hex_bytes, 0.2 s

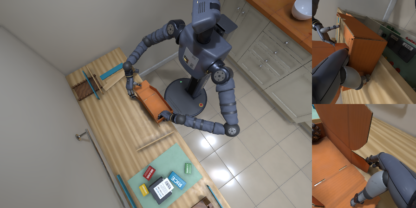R -214 1144 490, 45 87 -20, -41 0 -91, 96, tips 15 -12 123, 21 106 124, 4 106 126, -13 106 122, -27 102 104. L -6 1175 255, -47 83 -29, 44 -7 -89, 3, tips 16 -36 123, 20 -56 124, 4 -54 124, -12 -51 121, -27 -52 109. Base. Camera 1995, -5 95 31, 100 5 0

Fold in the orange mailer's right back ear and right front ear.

83A6D681F84E809788000800800800800800800800800800800800800800800800800800800800800800FFF800800800800800800800800800800800800800800800800800800
